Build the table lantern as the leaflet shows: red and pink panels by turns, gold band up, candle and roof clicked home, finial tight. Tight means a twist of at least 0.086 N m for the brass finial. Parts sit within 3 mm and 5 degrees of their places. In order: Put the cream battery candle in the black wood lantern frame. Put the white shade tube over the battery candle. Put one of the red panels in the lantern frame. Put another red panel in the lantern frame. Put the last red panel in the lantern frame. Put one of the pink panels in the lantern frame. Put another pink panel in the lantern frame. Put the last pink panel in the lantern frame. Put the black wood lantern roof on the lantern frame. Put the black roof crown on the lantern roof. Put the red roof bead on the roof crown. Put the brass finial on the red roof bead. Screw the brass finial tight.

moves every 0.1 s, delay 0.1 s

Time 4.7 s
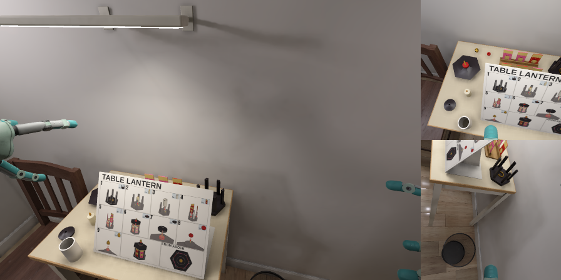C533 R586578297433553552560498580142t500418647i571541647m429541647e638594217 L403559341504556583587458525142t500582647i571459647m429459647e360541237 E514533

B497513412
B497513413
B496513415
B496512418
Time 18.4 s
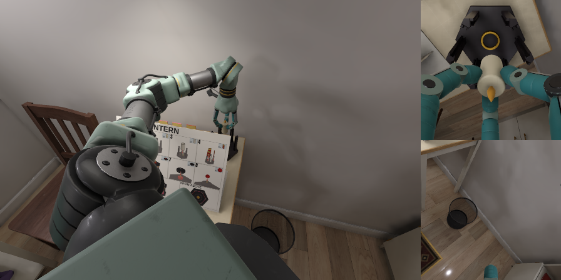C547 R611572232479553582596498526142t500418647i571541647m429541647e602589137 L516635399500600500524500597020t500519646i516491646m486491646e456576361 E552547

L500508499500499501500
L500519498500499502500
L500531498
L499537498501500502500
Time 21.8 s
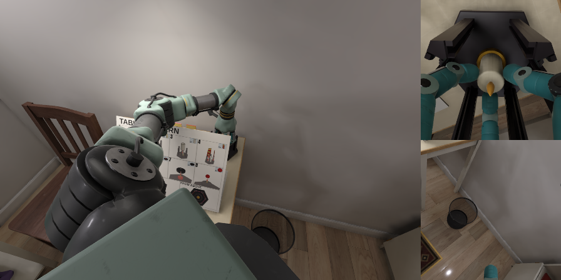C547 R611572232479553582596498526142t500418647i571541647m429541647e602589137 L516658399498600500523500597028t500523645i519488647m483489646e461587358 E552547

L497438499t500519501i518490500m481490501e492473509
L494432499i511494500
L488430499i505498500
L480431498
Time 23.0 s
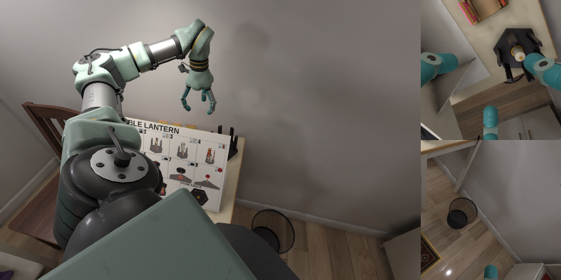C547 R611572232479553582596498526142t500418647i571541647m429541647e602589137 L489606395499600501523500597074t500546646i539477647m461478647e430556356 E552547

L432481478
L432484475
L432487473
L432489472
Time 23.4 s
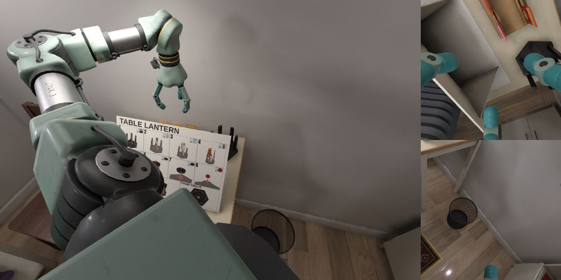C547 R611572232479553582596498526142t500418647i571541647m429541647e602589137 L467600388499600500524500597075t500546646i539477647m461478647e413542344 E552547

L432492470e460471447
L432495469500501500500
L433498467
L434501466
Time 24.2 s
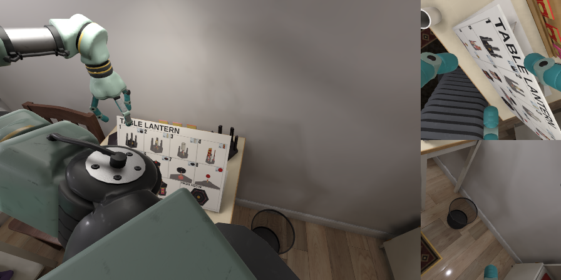C547 R612572233479553582596498526142t500418647i571541647m429541647e603589137 L425599369499600501524500597075t500546646i539477647m461478647e390526309 E552547

L444526461500500499500
L448533462
L454542464
L460549467
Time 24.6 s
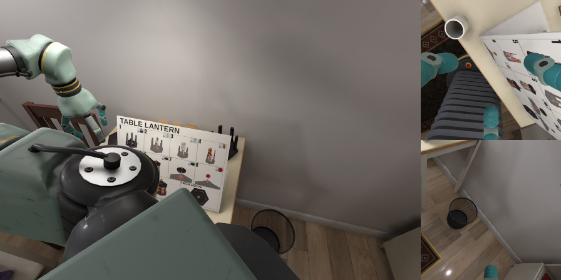C547 R612572233479553582596498526142t500418647i571541647m429541647e603589137 L407607357500600501524500597075t500546646i539477647m461478647e385528293 E552547

L467557472e491530478
L474562477e492537485
L482567483e494541495
L488568488e496543501
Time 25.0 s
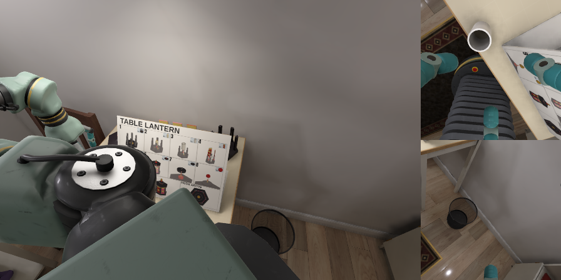C547 R612572233479553582596498526142t500418647i571541647m429541647e603589138 L395624347500600501524499597075t500546646i539477647m461478647e382536285 E552547

L493563492e498540506
L496554496e500537506
L498535497
L499518499500500500500
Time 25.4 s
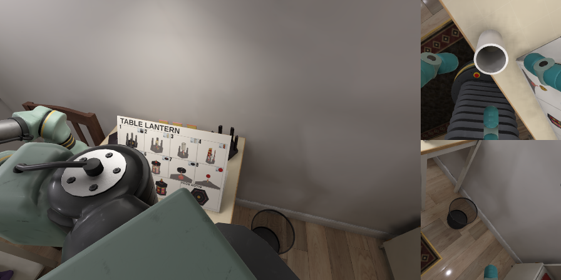C547 R612572233479553582596498526142t500418647i571541647m429541647e603589137 L392645344500600500524500597075t500546646i539477647m461478647e381549285 E552547

hold
hold
L500499499
hold
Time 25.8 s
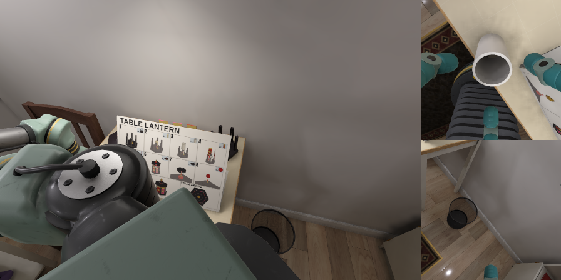C547 R612572233479553582596498526142t500418647i571541647m429541647e603589138 L392650344500600500524500597075t500546646i539477647m461478647e381553286 E552547

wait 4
L500504500t500495500i496502500m505502500
L500509501
L500514502t500495500i496502500m504502500
L500516502t500495500i496503500m504503500
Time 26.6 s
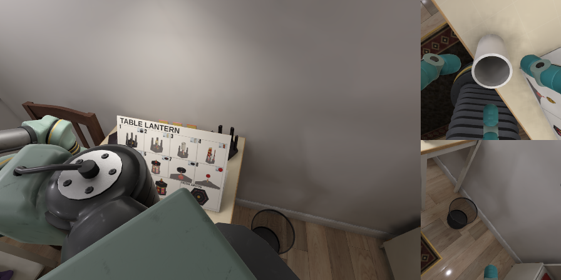C547 R612572233479553582596498526142t500418647i571541647m429541647e603589138 L392651344500600500524500597067t500541647i536479647m464479647e381553286 E552547

L500515501t500495500i496503500m504503500
L499513500t500495500i496503500m505503500
L499508499t500495500i495502500m505503500
L499504499t500495500i495502500m505503500
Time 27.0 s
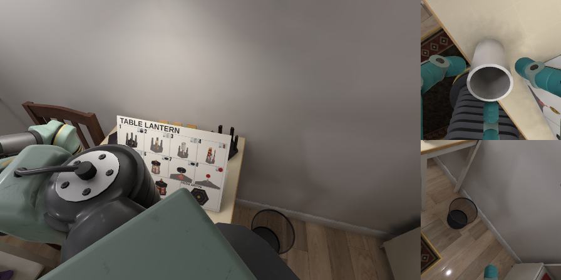C547 R612572233479553582596498526142t500418647i571541647m429541647e603589137 L392656345500600500525500597056t500535647i532482647m469482647e381557288 E552547

Lt500495500i495502500m505503500
Lt500495500i496503500m505503500
Lt500495500i496503500m505503500
Lt500499500i499501500m501500500
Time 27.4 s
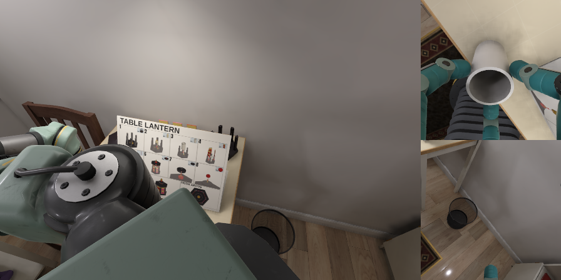C547 R612572233479553582596498526142t500418647i571541647m429541647e603589138 L392657345500600500525500597044t500529647i527484647m474485647e381558288 E552547

L500494499t500496499i495503498m506503498
L500487499t500492497i489506496m511506495
L502471498t500488496i485508494m515509494
L507457497t500489496m514508494e497472490
Re499499499 L520447493e498466489
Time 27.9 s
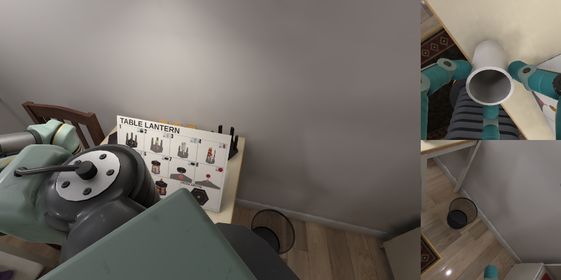C547 R612572233479553582596498526142t500418647i571541647m429541647e603589137 L392654344500600500524500597041t500528647i526485646m476486646e381555288 E552547

L534444490e500466491
L547447489e501468495
L555450490e502473500
L560454493
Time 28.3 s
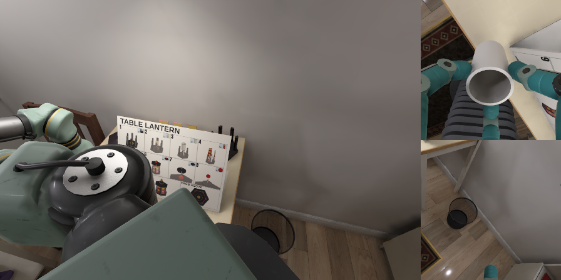C547 R612572233479553582596498526142t500418647i571541647m429541647e603589137 L401638342500600500524500597041t500528646i525485646m476486646e381545284 E552547

L561456496
L562456499
L561456502
L561457505e509492539
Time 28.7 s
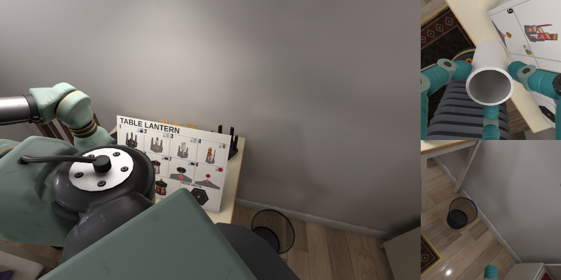C547 R612572233479553582596498526142t500418647i571541647m429541647e603588137 L420623341499600501524500597041t500528646i525485646m476486646e382537288 E552547

L561457507e512497546
L561457510
L560457513
L560458516
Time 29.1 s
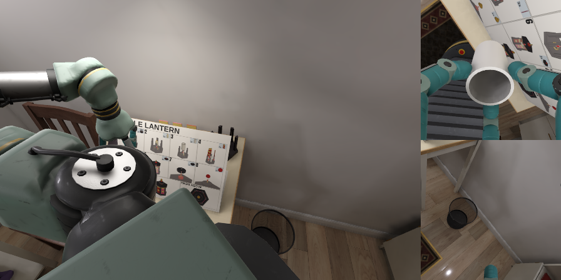C547 R612572233479553582596498526142t500418647i571541647m429541647e603589137 L440609343499600501524500597041t500528646i525485646m476486646e385535302 E552547

L559459518i487509495
L559459521e538508567
L558460524e545514568
L559461527
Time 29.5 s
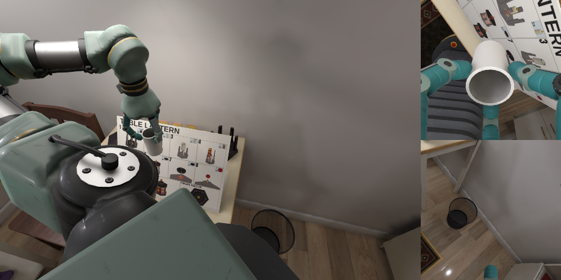C547 R612572233479553582596498526142t500418647i571541647m429541647e603589137 L459596349499600500524500597041t500528646i526485646m476486646e394535322 E552547

L558463530
L558466533
L557471536e574540561
Re500499500 L557476539e577534553
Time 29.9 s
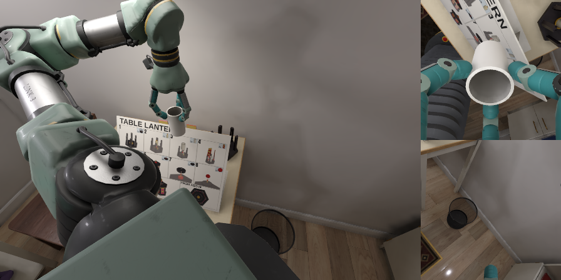C547 R612572232479553582596498526142t500418647i571541647m429541647e603588137 L478584359500600500525500597041t500528646i526485646m476486646e412541344 E552547

Re500500500 L557482542e574518542
Re501500501 L556490547e567502532
Re501500501 L555498551e562493525
L547514551e550494517
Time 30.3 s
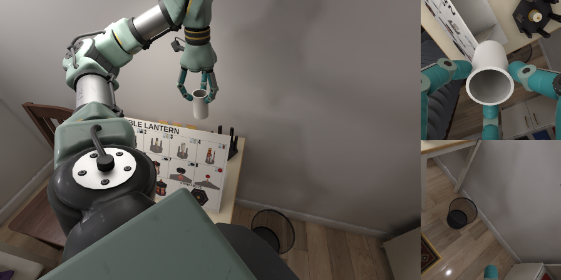C547 R611572232479553582596498526142t500418647i571541647m429541647e602589136 L496578372500600499524501597041t500528646i526485646m476486646e434550358 E552547

Re501499501 L540530549e541499513
L531546544
L523557538
L516565530m512508495
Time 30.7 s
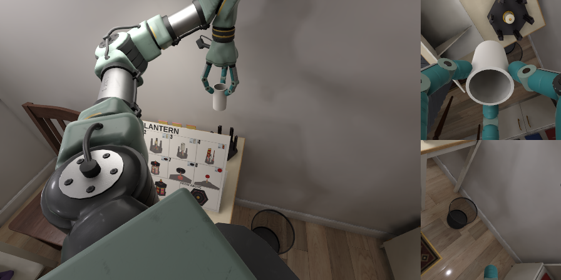C547 R611572232479553582596498526142t500418647i571541647m429541647e602589137 L510585388499600499525501597041t500528646i526485646m476486646e448549363 E552547

L511570523
L507573517
L503574511
L501569507
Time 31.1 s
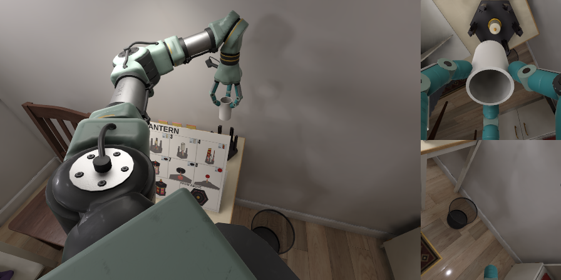C547 R611572232479553582596498526142t500418647i571541647m429541647e602589136 L515606397499600500525501597041t500528646i526485646m476486646e454558364 E552547

L500559503
L499539501
L499520499
hold
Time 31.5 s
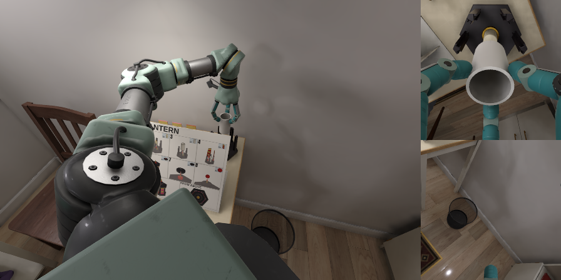C547 R611572232479553582596498526142t500418647i571541647m429541647e602589136 L516627399500600500524500597041t500528646i526485646m476486646e455567363 E552547

hold
hold
hold
hold
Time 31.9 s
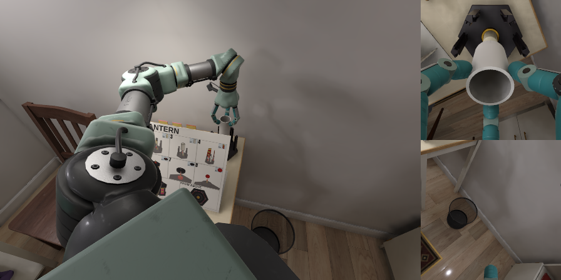C547 R611572232479553582596498526142t500418647i571541647m429541647e602589136 L516629399500600500524500597041t500528646i526485646m476486646e455568363 E552547

hold
L499498499
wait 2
L499509499
L499521499
L499535499
L500542499
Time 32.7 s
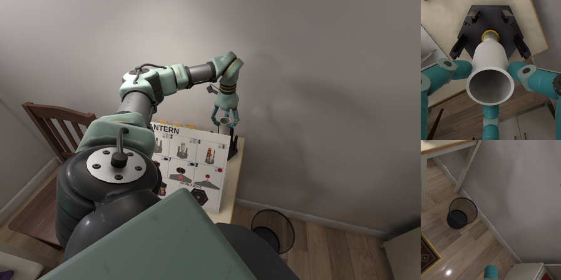C547 R611572232479553582596498526142t500418647i571541647m429541647e602589137 L516632399500600500525500597041t500528646i526485646m476486646e455569363 E552547

L500545499501500500500
L500544499
L499536499
L498526499
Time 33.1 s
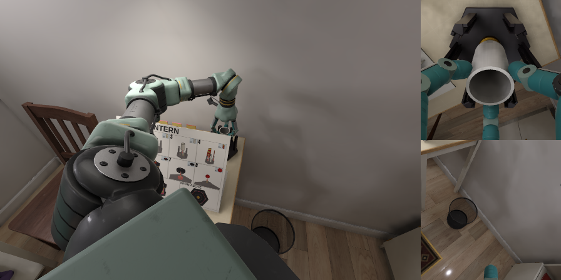C547 R611572232479553582596498526142t500418647i571541647m429541647e602589136 L516647399500600500525500597041t500528646i526485646m476486646e457576361 E552547

L499517499
L499512499
L499507499
hold
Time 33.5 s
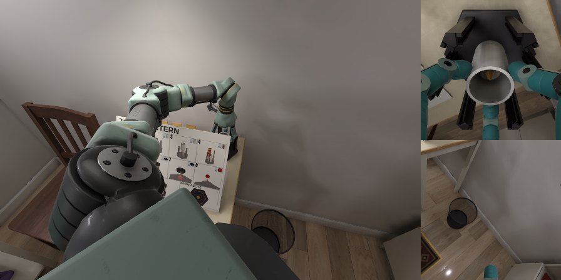C547 R611572232479553582596498526142t500418647i571541647m429541647e602589136 L516653399500600501524499597041t500528646i526485646m476486646e458579360 E552547

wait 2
L499499499t500492497i489506496m509506497
L499498499t500497499i496502499m503502499
Lt500501500i501500500m499500500
L500496500t500502500i502499500m498499500
L500488499t500503500i503498500m498498500
L499476500t500504500i504498500m497498500
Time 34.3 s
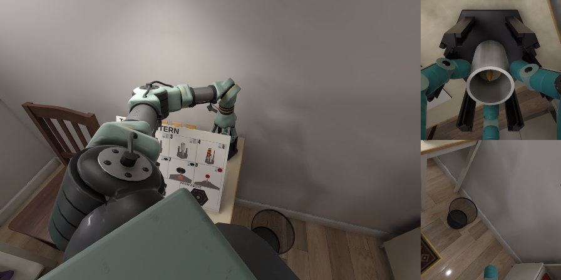C547 R611572232479553582596498526142t500418647i571541647m429541647e602589136 L516653399500600501525499597046t500531647i527484647m474485647e458580360 E552547

L499459499t500507500i506497500m494496500
L497448500i504498500
L486446504t500503500
L472453509m498499500
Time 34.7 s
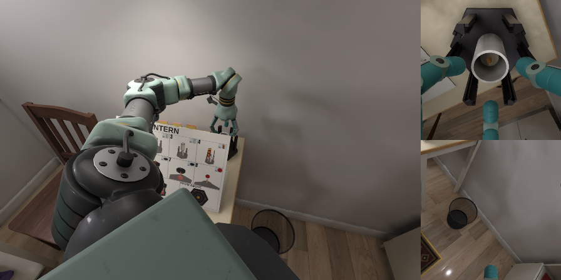C547 R611572232479553582596498526142t500418647i571541647m429541647e602589136 L516641399500600501525499597058t500538647i533481647m468482647e456575361 E552547

L455469514499499500500
L444486518
L438500520
L436509521
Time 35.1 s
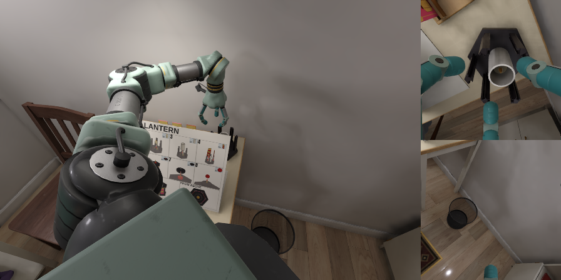C547 R611572232479553582596498526142t500418647i571541647m429541647e602589137 L502632404500600501524499597059t500538647i533481647m467481647e447567361 E552547

L438516520
L443521519500499500500
L457524514
L472525509
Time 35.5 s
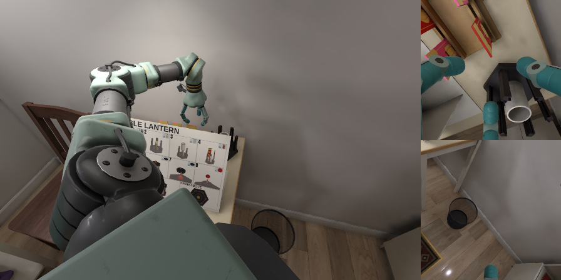C547 R611572232479553582596498526142t500418647i571541647m429541647e602589136 L483637410500600500523500597059t500538647i533481647m467481647e438565358 E552547

L486518503500500500500
hold
hold
hold
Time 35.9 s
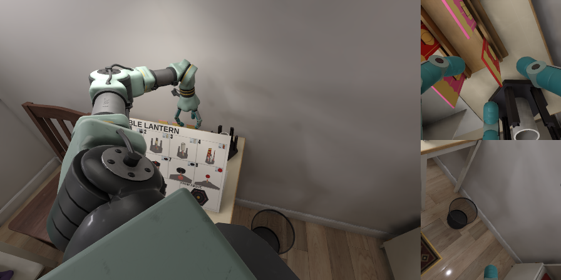C547 R611572232479553582596498526142t500418647i571541647m429541647e602589136 L478643412500600500523500597059t500538647i533481647m467481647e436566358 E552547

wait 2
L500501499t500496500i496502500m504502500
L500504499t500495500
L500507498t500495500i496502500m504503500
L500509498t500495500i496502500m504503500
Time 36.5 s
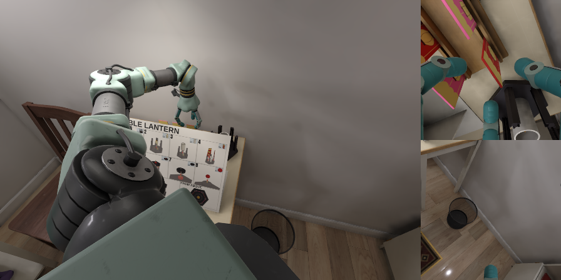C547 R611572232479553582596498526142t500418647i571541647m429541647e602589136 L478644412500600500523500597053t500534647i530482647m470483647e437567358 E552547

L500509498t500495500i496502500m504502500
L500509498t500495500i496503500m505502500
L500508499t500495500i496503500m504502500
L499506499t500495500i496503500m504503500
